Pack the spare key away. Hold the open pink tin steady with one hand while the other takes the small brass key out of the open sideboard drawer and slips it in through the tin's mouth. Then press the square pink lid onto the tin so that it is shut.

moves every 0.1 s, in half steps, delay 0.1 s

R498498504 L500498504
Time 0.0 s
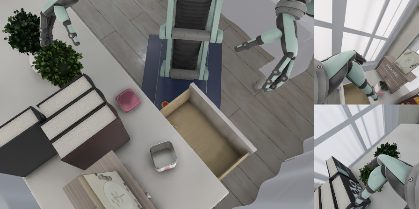C569 R428653356504563423408532521096t515488623i521606624m504606625r487607622e396609449 L555640326429560464453497588096t515512623i521394624m504394625r487393622e649652374

L500498504m500502500
Li498500500m500519499r500511501
R497498506 Li496500500m500544485r500542494
Li495500500m502555462r502564467
Lm502542456r503552448
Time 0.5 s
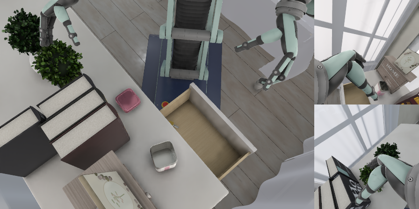C569 R428653356504563423408532521096t515488623i521606624m504606625r487607622e396609449 L555640326429560464453496588086t515512623i518395624m504427618r487422620e649652375

Li498500500m502518468r503524455
Lr501503476
Lm500501494r500500492
Lm500500496r500499496
hold
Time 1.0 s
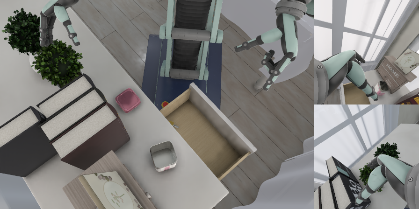C569 R428653356504563423408532521096t515488623i521606624m504606625r487607622e396609449 L555640326429560464453496588072t515512623i516395624m506457577r490460567e649652375

hold
R495496507
R493494509
R489494509e505484493
R487494509e506482495
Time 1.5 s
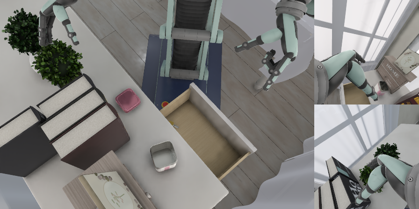C569 R427653357504563423408532521096t515488623i521606624m504606625r487607622e395610450 L555640326429560464453496588072t515512623i516395624m506456575r490459566e649652375

R485492510e506484497
R485492512498502500500e504488498
R483492514e504490500
R481492514e502490504
R481492514500500498500e505490506
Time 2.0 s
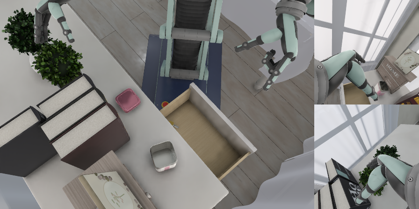C569 R424652358504563422408532522096t515488623i521606624m504606625r487607622e395612454 L555640326429560464453496588072t515512623i516395624m506456575r490459566e649652375

R481492514e503488508
R481492514500500498500e505486506
R481492514500498498500e505488508
R483492514e501494506
R485492514498496498500e500502504
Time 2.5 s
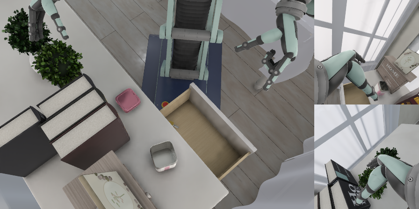C569 R421650359506563422408534520096t515488623i521606624m504606625r487607622e394614459 L555640326429560464453496588072t515512623i516395624m506456575r490459566e649652374

R487494511498494498500e496514500
R489494509500494498500e491524495
R491496507500492498500e488540485
R494496505500490498500e486550481
R498494502498490498500e485552475
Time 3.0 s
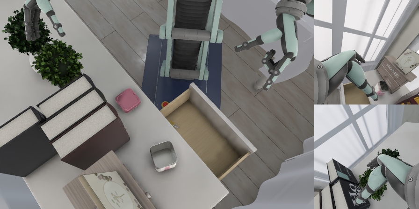C569 R419649359511562422408536515096t515488623i521606624m504606625r487607622e395616464 L555640326429560464453496588072t515512623i516395624m506456575r490459566e649652375

R504496500498488498500e483564468
R508492497498486498500e482566462
R511492493498486498500e483566452
R513490491498484500500e484564447
R515490488498484502500e484560445
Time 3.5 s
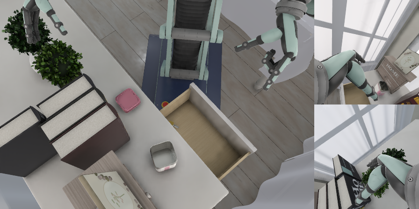C569 R422647357522560423407538503096t515488623i521606624m504606625r487607622e393625463 L555640326429560464453496588072t515512623i516395624m506456575r490459566e649652375

R519488488496484502500e488552443
R523486486496482502500e490544443
R523486488498482504500
R523482488498482504500
R525480487497482506500
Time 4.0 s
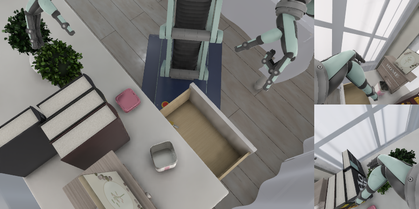C569 R428644353531560426407535489096t515488623i521606624m504606625r487607622e391631458 L555640326429560464453496588072t515512623i516395624m506456575r490459566e649652374

R527478487497480508500e496522444 Le495508494
R527476487497480508500e500516446
R529472487495480511500e500508444
R531476487497482510500e500504446 Le496506496
R527478489497484510500e503500449
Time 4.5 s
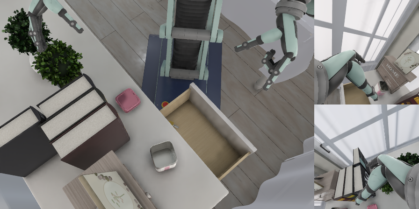C569 R435638349538561431408527473096t515488623i521606624m504606625r487607622e391634450 L555640326429560464453496588072t515512623i516395624m506456575r490459566e649652375

R527472491497482512500e503496451
R525468491497484512500e503488453
R523474494497486512500e504486459
R522474496497486512500e504484463
R520476498497488512500e506484463
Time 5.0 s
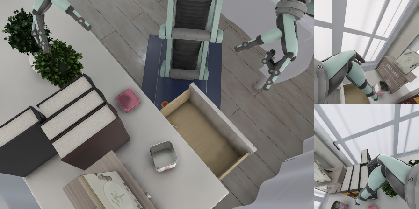C569 R442632346541564435410516459096t515488623i521606624m504606625r487607622e391632444 L555640326429560464453496588072t515512623i516395624m506456575r490459566e649651375

R518476498497490512500e506484463
R516478498497490512500e507482467
R514480499497490510500e505484473
R512480501499492510500e505482473
R510482501499494510500e505484473
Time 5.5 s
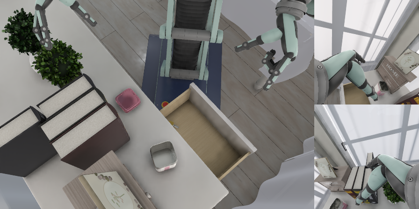C569 R446627345539568438413505450096t515488623i521606624m504606625r487607622e392627439 L555640326429560464453496588072t515512623i516395624m506456575r490459566e649652375

R510484501499494508500e506482477
R508488501499496506500
R506488503499496506500
R504490504
R504492504498498502500
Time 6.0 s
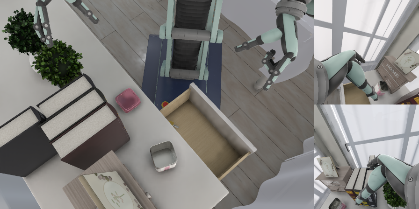C569 R448624345537570439415499447096t515488623i521606624m504606625r487607622e393624438 L555640326429560464453496588072t515512623i516395624m506456575r490459566e649651375

R502494502
R502496502500498502500
hold
R500498504500500500500
hold
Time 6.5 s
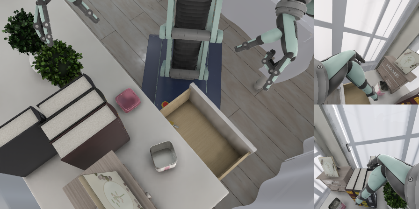C569 R448624344537570439416498446096t515488623i521606624m504606625r487607622e393624437 L555640326429560464453496588072t515512623i516395624m506456575r490459566e649652375

hold
hold
R500498504
R501496506
hold
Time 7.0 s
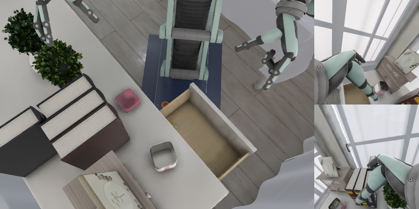C569 R448624345537570439416498446096t515488623i521606624m504606625r487607622e393624437 L555640326429560464453496588072t515512623i516395624m506456575r490459566e649652375

hold
hold
R516506496 L492512505500506496500t500498501i500502501
R533516488 L487530507497514490500t500494501i500505501
R552526476e518476438 L479548510497522486500t500491501i500508501
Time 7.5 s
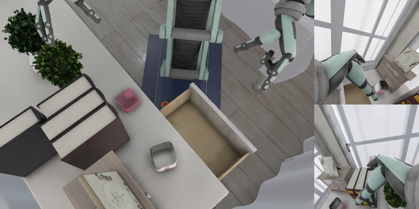C569 R450624344537570439416498446096t515488623i521606624m504606625r487607622e393624437 L554642327429562466455498589070t515512623i516396624m506456575r490459566e649652375

R565532471 L475558511496528482500t500489501i500510501
R573536468500498500500 L471564513496530480500t500489501i500510500
R575540466 L471566513496532480500i500510494
R575540464 L467568514496532478500i500511489
R573542464 L469568513496532478500t500500497i500510484
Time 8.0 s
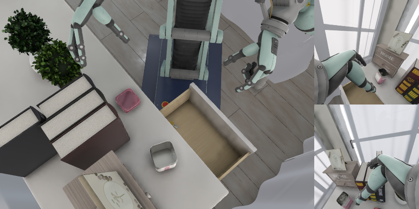C569 R467634335538571440416498446096t515488623i521606624m504606625r487607622e398618420 L547659329433572481480507598046t515496626i516413622m506456575r490459566e650658378

R571544464 L469568513496532480500t500497494i501509488e492520499
R570546462500498500500 L469570513496532480500t500492487i501509493
R568546461 L467568514496532480500t500489484i500504498
R566548461500498498500e557512426 L467568514496532478500t500490487i500503500
R564550459 L467568514496532478500t501491493
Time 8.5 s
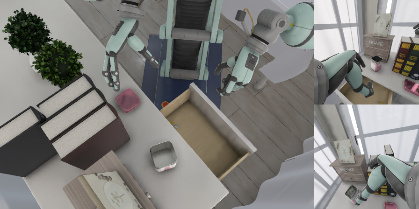C569 R486646324538571441416499445096t515488623i521606624m504606625r487607622e411618398 L539678333445584496511512599030t516486611i516426608m506456575r490459566e648663378

R560552457 L467568515496530480500t500497502i501506499m500500499r500500499
R553556454500498500500 L467568515496530480500t500499499i500501499r500501500
R549560453 L467570515496532478500t500498499
R539562452500498500500 L467568514496532478500t500495497i500503499m500500499r500500499e468514479
R529566451500498498500 L467568514496532480500t501500499i500499500m500500501r499500500e463510478
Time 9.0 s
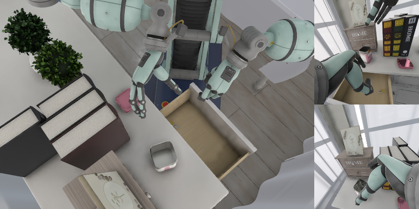C569 R500661311539571441417499444096t515488623i521606624m504606625r487607622e424623383 L531697336463593506541511591022t516480607i517428607m506456574r490460566e642669374

R515568448500498498500 L467568514494530481500t500500499i500501500m500500501e461512478
R501570448 L467570515494532481500t500501500i499497501r500500501
R485564451500496500500 L467566515496530480500
R474558459 L471560515496528482500
R471544469 L477546512496520484500
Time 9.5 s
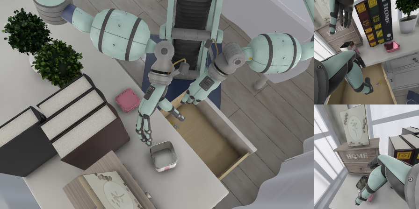C569 R501679297541571443419500442096t515488623i521606624m504606625r487607622e430633377 L523715339482598509566505575022t516479606i517428608m506456574r490460566e632672370

R476532480 L483532510497514490500
R489514491 L493516507499508494500
hold
L500498502500500500500
hold
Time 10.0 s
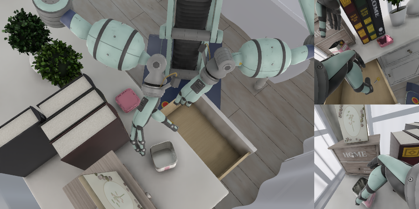C569 R497685293541571443419500442096t515488623i521606624m504606625r487607622e429637378 L521722341490599510573501569022t516479606i517427608m506456574r490460566e627673367

hold
L500498504
L501498506
L501496508
hold
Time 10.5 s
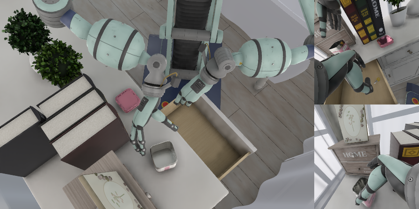C569 R497685293541571443419500442096t515488623i521606624m504606625r487607622e429637378 L521721341489599509573501569022t516479606i517427608m506456574r490460566e627673367

hold
hold
R498524498498500498500 L500508500
R497550492496500496500 L500518498
R497574486493500495500 L498528496
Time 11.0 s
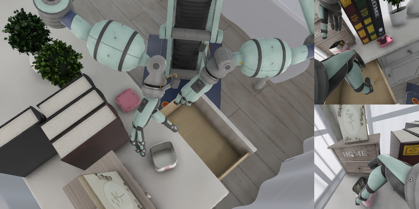C569 R497689292542570442419500442096t515488623i521606624m504606625r487607622e429638378 L521722341490599509573501569022t516479606i517427608m506456574r490460566e627674367

R498580484493500495500 L498534496500502500500
R503576486e527550489 L497540494
R507568487e533542486 L497546494
R511560489498500500500e537542486 L500550496
R511560491e539538486 L500552498
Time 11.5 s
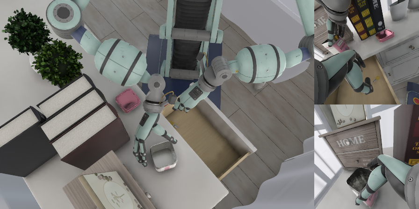C569 R498708287544567440419500442096t515488623i521606624m504606625r487607622e432650377 L520733339490599510573501568022t516479606i517427608m506456574r490460566e625678369

R509556489e542520481 L500552498
R507548491i500499500m500498500r500498500e546506477 L498554498
R506526495i500495501m500495500r500495500e534498482 L498554496
Ri500492501m500492500r500492500e519502492 L496552496
Ri500490501m500490500r500490500 L495552494
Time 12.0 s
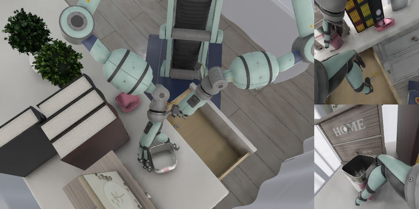C569 R500719284544567439419500442096t515487623i521602625m504603625r488603622e440653374 L520747337490599510573501568022t516479606i517427608m506456574r490460566e623684372

Ri500490500m500489500r500489500 L491550493
Ri500490500m500489500r500489500 L487550491
Rt500504501i500501500m500501500r500497500 L485550490e461512492
Rt500511503i500499501m500503500 L483548490
Rt500518504i500495501m500502500 L483546490
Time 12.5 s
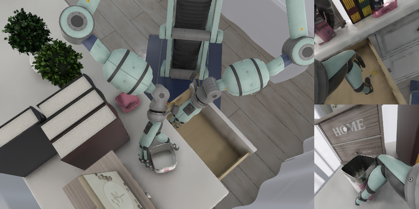C569 R500719284543567440419500442089t515489623i521593625m504592625r488590622e440653374 L517761334490599510573501568022t516479606i517427608m506456574r490460566e617689373

Rt500517503i500492501m500498500 L481542494
Rt500515503i499487501m500494500r500499500 L481538496
Rt501512502i499484500m500494500r500496500 L483532496
L485528496
L485526496
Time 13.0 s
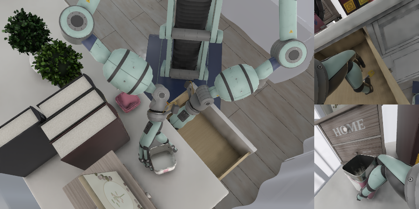C569 R500719284543567439419500442081t514497626i521595626m504592625r488589622e440653374 L512771331490599510573501568022t516479606i517427608m506456574r490460566e609693373

L487524495
L490520499
L494516501
hold
L498500504
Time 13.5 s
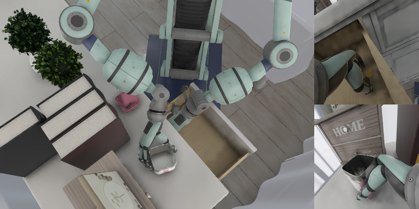C569 R500719284543567439419500442081t515497626i521594625m504592626r488588622e440653374 L509777330490599509573501568022t516479606i517427608m506456574r490460566e602695374

L500498504
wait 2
L500506504500502500500
L500516502
L500516502
L501514506
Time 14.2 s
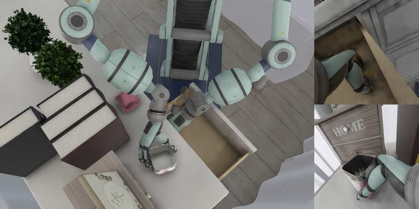C569 R500719284543567439419500442081t515497626i521594625m504592626r488588622e440653374 L509779329489599509574501568021t516478605i517427608m506456574r490460566e601695374

L503516508
L503518510t501501502
Rt502511502 L503520510t501502503
hold
Lt501503504
Li500500501
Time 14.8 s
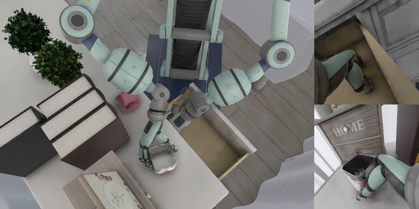C569 R500719285543567439419500442081t515496625i521594625m504591626r488588622e440653374 L509779328489599509574502568020t516477604i517427607m506456574r490460566e600695374

L503516512
L503506512t501504505
L503494512
L500494516500494500500
L498498518500488500500
Rt500512502m500496500 L498504516t500500499
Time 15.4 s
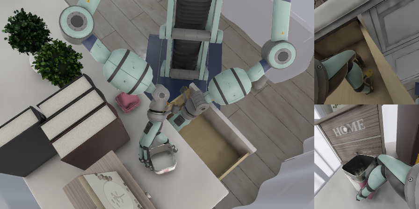C569 R500719284543567439419500442082t516496625i521594625m504591626r488588622e440653374 L509778330489599509571501571023t517480609i517427608m506456574r490460566e602697375

L499510510
L501510506t500500499
hold
Lt500496500i500504500
Lt500495500i500505500
Li501505500
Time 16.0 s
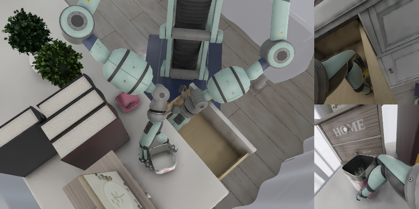C569 R500719284543567439419500442081t515497625i521594625m504591626r488588622e440653374 L508779331489599509570501571022t517479606i517429608m506456574r490460566e601698376

Li501505500
Li501505500
L501506506t500497501i500505500
Lt500496500i500505500
Li501505500
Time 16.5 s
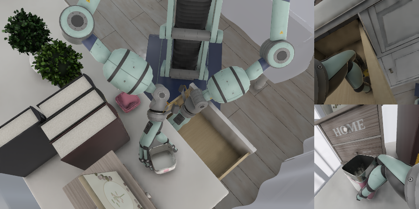C569 R500719284543567439419500442081t515497625i521594625m504591626r488588622e440653374 L508779331489599509570501572015t517476606i518436608m506456574r490460566e601698376

Lt501495500i501505500
Lt501496501i501505500
Lt501496501i500504500
Lt500500501i499500500
Lt500498499i500503498m500500499r500500499
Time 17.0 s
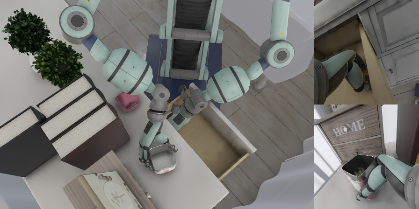C569 R500719284543567439419500442081t515497625i521594625m504591626r488588622e440653374 L508779331489599509570501572007t517471606i519441608m506456574r490460566e601698376

Lt501495498i501506497m500500497r500500497
Lt501493497i502507496
Lm500500497r500500497
Lt500495497i501508496m500500497r500500497
Lm500500497
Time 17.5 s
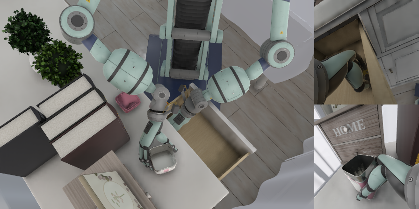C569 R500719285543567439419500442081t515497625i521594625m504591626r488588622e440653374 L508779331489599509570501572006t518469606i519440608m506456570r490460562e601698376

L500502504m500500497r500500497
L502494504
L502484504m500500497r500499497
L502474504e499484486
L503474506t500498498i501507497m500500497r500499498e499484486
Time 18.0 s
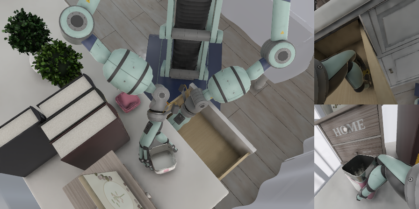C569 R500719284543567439419500442081t515496625i521594625m504591626r488588622e440653374 L509777331489599509570501571006t518469607i518440608m506456566r490459558e602698376

L502486504t500501499i501505498m500499497r500499499e493490489
L501496506500500500500m500499499r500499499e487496493
Lt499500498r500499500e485496494
Lt500497499i500504499
L500500504t500496499i500503499
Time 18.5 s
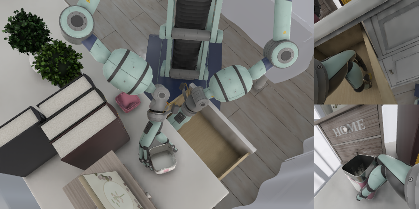C569 R500719284543567439419500442081t515496625i521594625m504591626r488588622e440653374 L509775331489599509570501572004t517469605i519444606m506455564r490458557e604696375

Lt500498501i500501501m500501510r500502509
Lt500496501i500503501
Lt500496501
Li500503501
Lt500502500i499492500
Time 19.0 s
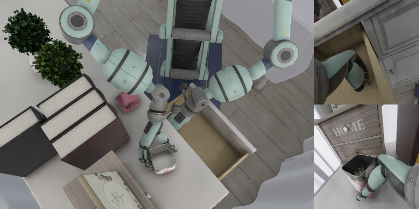C569 R500719284543567439419500442081t515496625i521594625m504591626r488588622e440653374 L509775331489599509570501572000t517464606i519448607m506456574r490460566e603696375

Lt500506500i498488500
Lt500510502i498486500
Lt500511500i499488500
Lt500509501i499490500
Lt499507501
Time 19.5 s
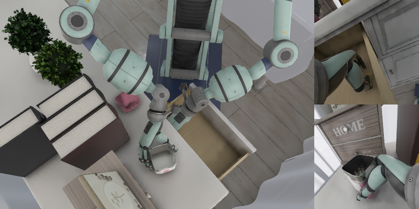C569 R500719284543567439419500442081t515496625i521594625m504591626r488588622e440653374 L509775331489599509570501572015t517474607i517432608m506456574r490460566e603696375

Lt499503500
hold
L503500506
L507506507
L511508509
hold
